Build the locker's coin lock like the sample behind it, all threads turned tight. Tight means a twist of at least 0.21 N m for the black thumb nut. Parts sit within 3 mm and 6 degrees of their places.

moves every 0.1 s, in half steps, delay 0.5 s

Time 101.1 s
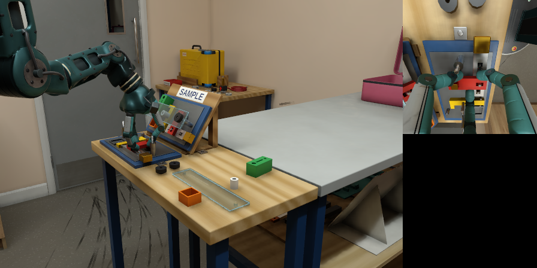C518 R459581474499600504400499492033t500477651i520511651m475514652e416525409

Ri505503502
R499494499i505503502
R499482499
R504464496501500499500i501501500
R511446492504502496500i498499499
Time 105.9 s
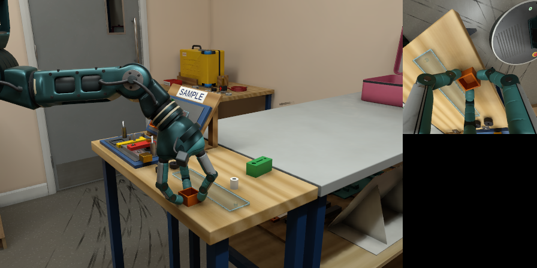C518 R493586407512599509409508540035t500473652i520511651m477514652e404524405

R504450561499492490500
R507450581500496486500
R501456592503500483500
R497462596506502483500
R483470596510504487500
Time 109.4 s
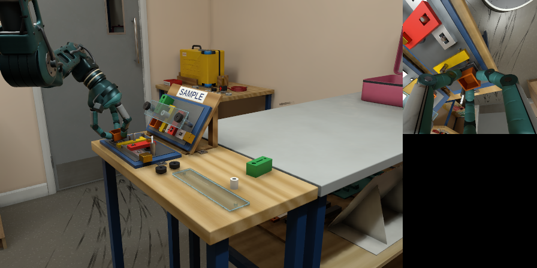C518 R437579496515597521410505544034t500474652i519511651m476514652e414522425

R500506497i500498499m504495498
R499502493i500498500m504495498
R500502494499500501500i499498500m504495498
R500502500496500501500i499498500m504495498
R500504503490500501500i499498499m504495498
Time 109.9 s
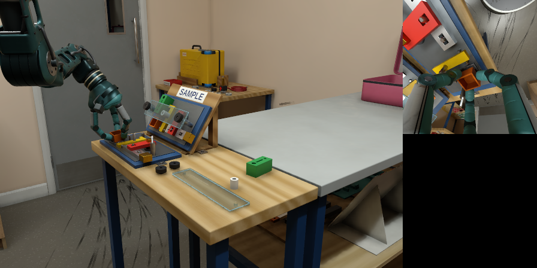C518 R437581496515597519410505544034t500474652i519511651m476514652e414522426

R501506504486500503500i499498499m505495498
R501506504486500503500i499498499m505495498
R501504504487500501500i500499500m505494498
R500502503i500499500m504495498
R500500500497500500500i500499500m504495498
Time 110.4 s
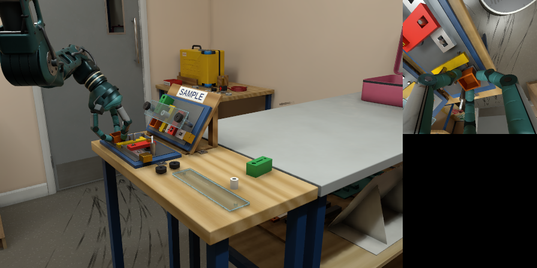C518 R437581495514598517410506544034t500474652i519511651m476514652e414522427

Ri500499500m504495498
Ri500499500m504495498
Rt500504499i500499500m503496499
Rt500501500m501499500
Rt500499500i501500500m499500500
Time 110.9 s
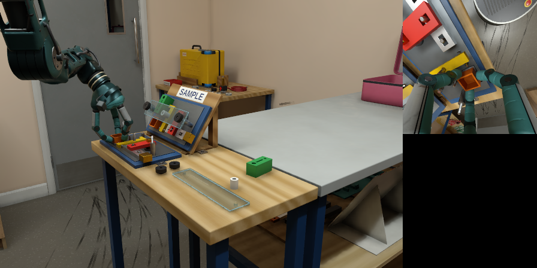C518 R437583496513599507410509543034t500474652i519511651m476514652e414520433

Rt500499500i501501500m499501500
Rt500498500i502501500m498501500
Rt500498500i502501500
Ri502501500
Ri504502501
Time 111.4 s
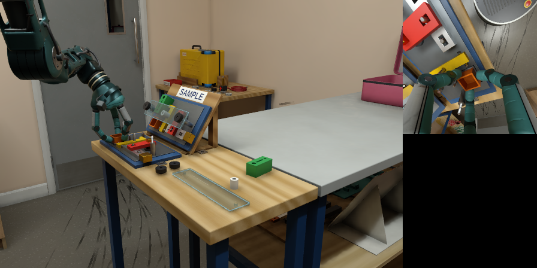C518 R437582496513599507410509543035t500473653i519511651m476514653e414520434

Rt500499500i504502501
hold
R500498500i502501501
R500490500
R500482500i501501500
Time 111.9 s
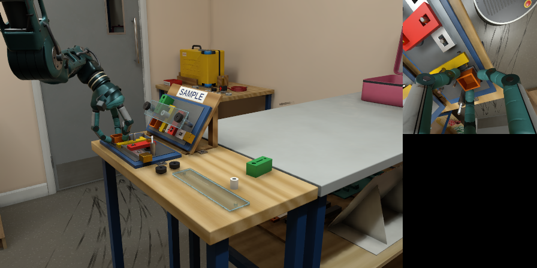C518 R437582496513599507410509543040t500471653i522512651m474515653e414520434

R500478500
R500478500
R500486500
hold
hold
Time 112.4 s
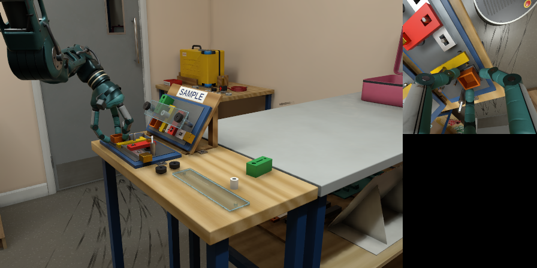C518 R437581496513599507410509543044t500470653i525515653m473515653e414520434

hold
R500488500t500506500i496498500m505497500
R503474497501502501500
R514464486504506501500t500506500i496498500m505497500
R528460472507510501500t500505500i496498500m505497500
R545464455513514501500i496498500
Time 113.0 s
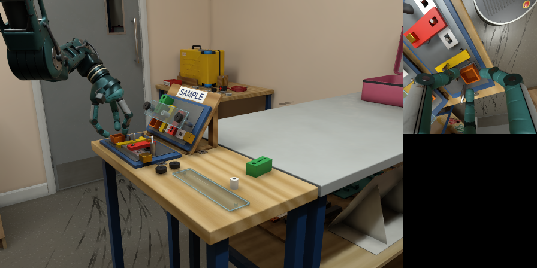C518 R437578496513599507410509543044t500470653i526515652m473515653e414520433

R561472439520520503500t500501500i499500500m501499500
R573484426524526501500t500505498i495497498m506497497
R581494419524530499500t500501500i498499500m501499500
R585500415520534494500
R583502417514538492500
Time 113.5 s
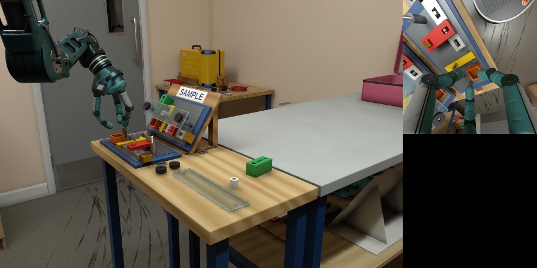C518 R441570492512599510412506548030t500478653i521512652m480512653e415521430

R586504417507540493500t500499500
R588508421501540496500
R589510422499538499500
R590514424496538499500
R593516424493536504500
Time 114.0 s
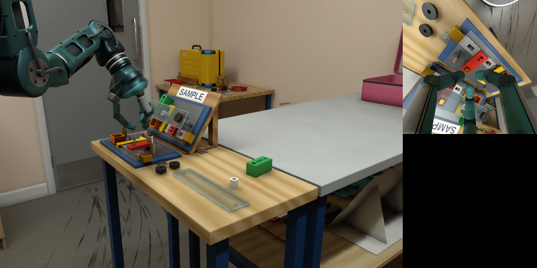C518 R461567472518595526428495569024t500480653i518510652m482510652e416525410

R593518426490534510500
R588516432489532517500
R582516438487528521500
R574516446487522524500
R565514452489518525500
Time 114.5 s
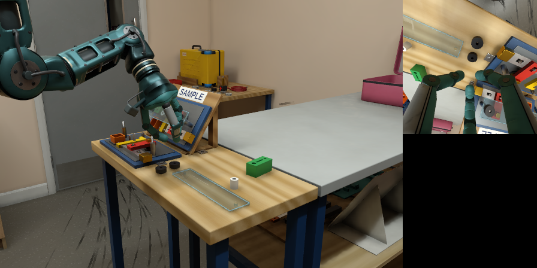C518 R482569453527594520453495588025t500479652i518510652m482510653e416525407

R557512458492514523500
R549512462494512517500
R541514467496512510500
R534514472497510506500
R525514480499506504500
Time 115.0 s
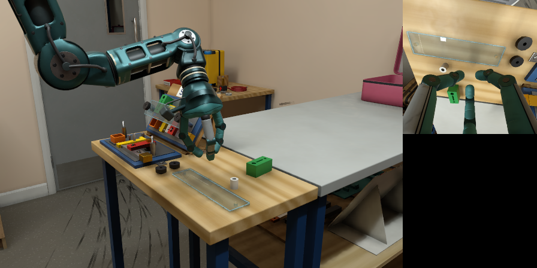C518 R505574433512599505480498598025t500479652i518510652m482510653e434522416

R516512487499504501500
R508508494
hold
hold
R500500500
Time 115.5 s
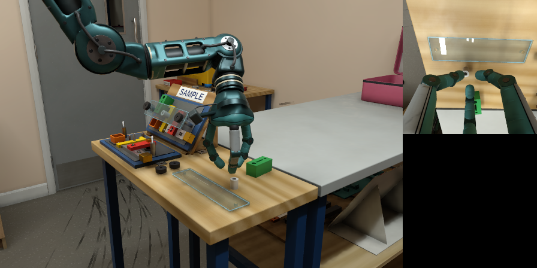C518 R516577424501600500490500599025t500479652i518510652m482510653e452515419

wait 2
R499512501
R497522500
R499528501
R500528500
R500522500
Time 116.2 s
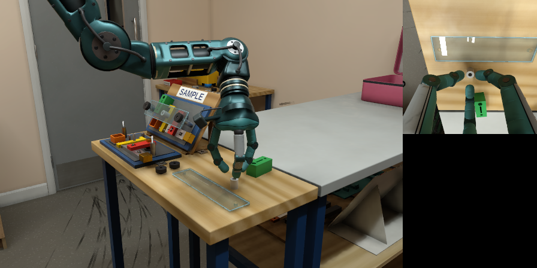C518 R518579423500600500491500600025t500479652i518510652m482510653e455514419

R500514500
R500508500
hold
hold
hold
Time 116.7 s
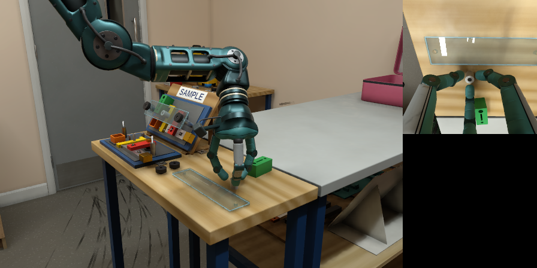C518 R518585423500600500491500600025t500479652i518510652m482510653e455513419

Rt500506500i496497500m505497500
Rt500510500i491495500
Rt500505500i494497500m505497500
Rt500505500i496497500m505497500
Rt500503498i497498497m505497497
Rt500507496i492496495m508495495
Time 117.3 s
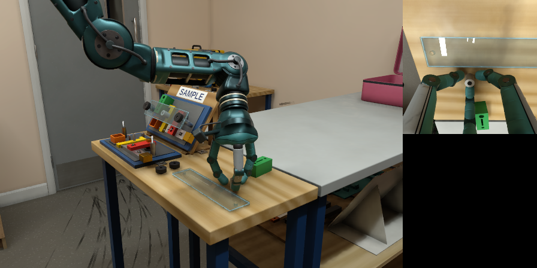C518 R518587423500600500491500600025t500479652i518510652m482510653e456513420

R500494500t500505497i493496496m506496496
R500480500i494496497
R492466506501500499500
R479454516501496496500
R463452528503490489500
R452458537504486482500i493496497m507496497
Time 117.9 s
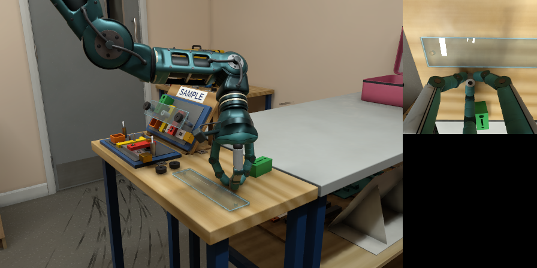C518 R518587423500600500491500600013t500486652i513508652m487508653e456513420

R439464544507482476500t500506497i492495496m507496496
R429466551510478470500m508495496
R421470562510474470500
R415476574510468473500
R414482583508462480500
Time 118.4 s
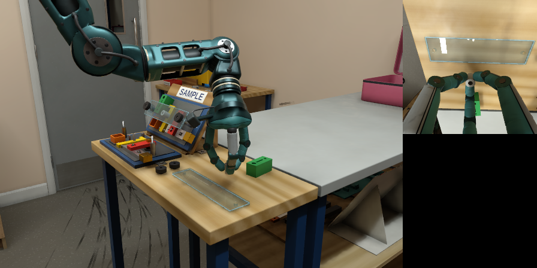C518 R515579425502600500489500599013t500486652i513508652m487508653e448517419

R414490589506458492500
R415496593503456500500
R418500596501454501500
R419502595497456506500
R424502591489458511500
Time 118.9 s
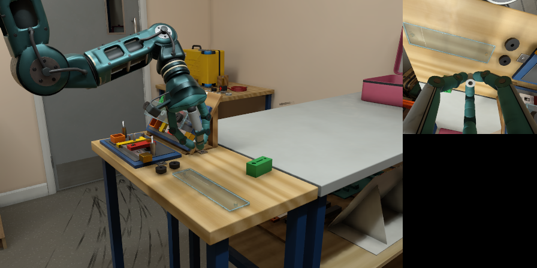C518 R496569441527596511467498594013t500487652i513508652m487508652e423524412

R429500585482462516500
R438500579479466518500
R448502569476472518500
R455506559476476516500t500505498i493495496m507497497
R459510550480480511500t500504498i494496497m506497497
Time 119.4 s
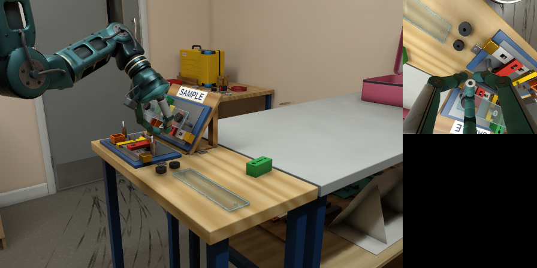C518 R474567465523595523434499575013t500487652i513508652m487508652e417525409

R463512542487482507500i494496497m506497497
R469516534492486506500i494496497m506497497
R477520525496490504500i494496497m506497497
R487520516
R496514507500498500500
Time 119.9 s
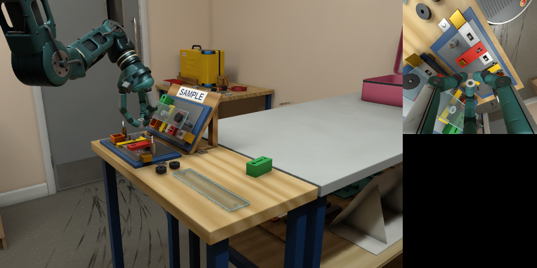C518 R458568485505600507415500553013t500486652i513508652m487508652e421522427

R499508501
hold
hold
hold
R503502500501500501500
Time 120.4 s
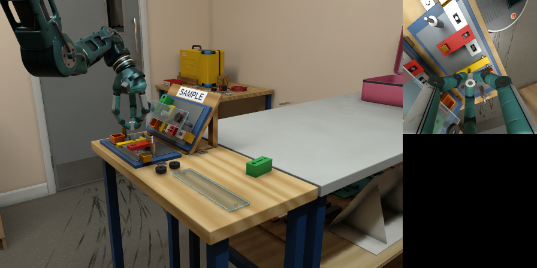C518 R450573493500600500410500543013t500486652i513508652m487508652e421519436

R506506500
R506508500
R504508499
R501508499
R500510500
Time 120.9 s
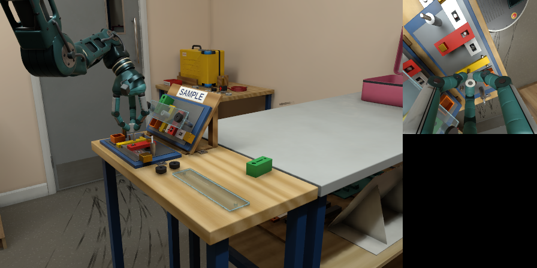C518 R450574493500600500410500543013t500486652i513508652m487508652e421519436

R499510501
R500512500
R500516500
R500520500
R500516500i494495496m506497497
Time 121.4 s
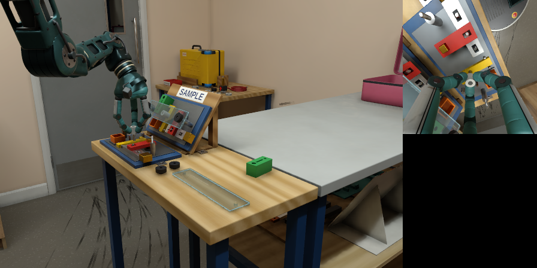C518 R451575493500600500410500543013t500486652i513508652m487508652e421519436

R500512500i494495496m506497497
Ri494495497
R500502500
Ri494495497m505497497
Ri494495497
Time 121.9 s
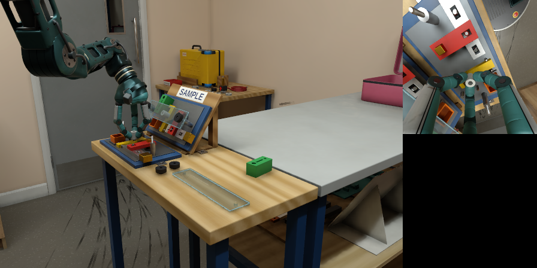C518 R451580493500600500410500543013t500486652i513508652m487508652e421519436

Rt500503499i495496498m504498498
Rt500501500i498499500m502499500
Rt500499500i501500500m499500500
Rt500499500i501501500
Rt500498500i502501500m498501500
Rt500497500i502501500m498501500
Rt500494500i505503500m495503500
Rt500489500i509505500m491505500
Rt500485500i513508500m487507500
Rt500487500m489506500
Ri507504500
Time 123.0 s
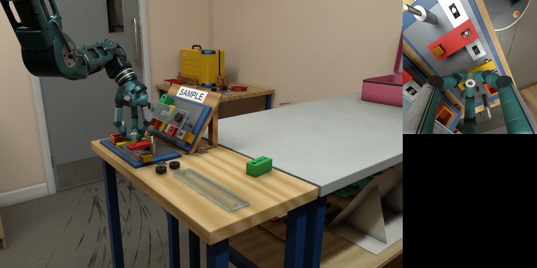C518 R451581493500600500410500543016t500485652i515508653m485508653e421519436

hold
hold
hold
hold
hold
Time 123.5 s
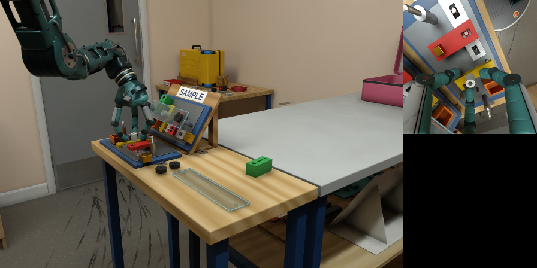C518 R451581493500600500410500543042t500470653i525515653m475514653e421519436

R500496500
R500486500
R501474496
R510462484503504500500
R520454472507506499500
R532452450513510493500
R541454434520512489500
R551458421525514483500
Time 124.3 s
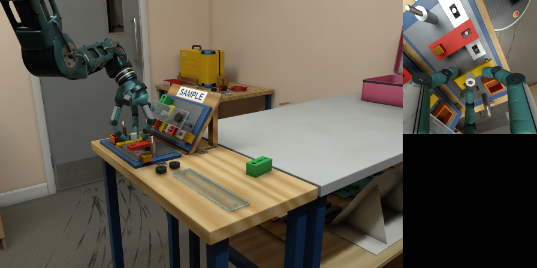C518 R451580493500600500410500543053t500465653i530517653m470517653e421519436

R558460414528516477500
R568462412521520476500
R578464419514520480500
R592472431506522486500
R600480442497522492500
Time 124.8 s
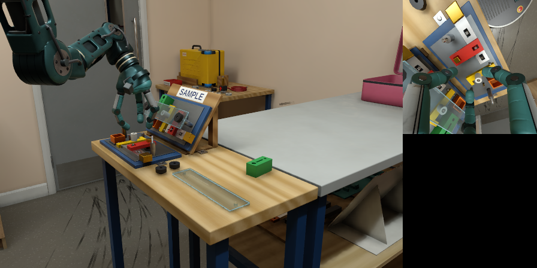C518 R457568484504599510413499549053t500465653i530517653m470517653e420522424

R609488456493518496500
R615492465490514499500
R616496472484510507500
R615498476480506517500
R606500482477504525500
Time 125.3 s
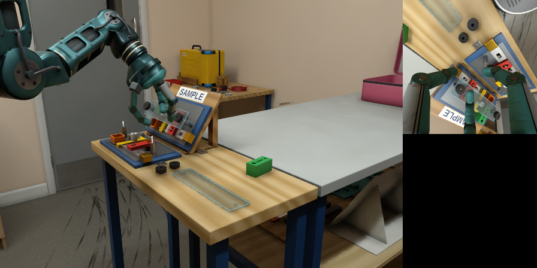C518 R477559462524594524422504563053t500465653i530517653m470517653e416525407

R591500486477502531500
R576500489479502530500
R565500489482502527500
R558500490486502523500
R554502489490502518500
